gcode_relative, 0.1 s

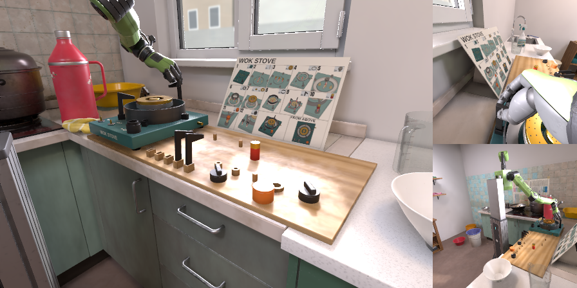R 293 -640 975, 7 -49 -87, -97 -23 5, 3, tips 15 37 124, 24 55 125, 6 55 126, -10 43 56. Base. Camera -646 -204 1097, 78 -51 -35, -55 -83 -2

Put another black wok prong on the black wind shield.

G91 G1 X-0.1 Y-0.3 Z-1.5 A0.0 B-0.4 C-0.3 S0.0
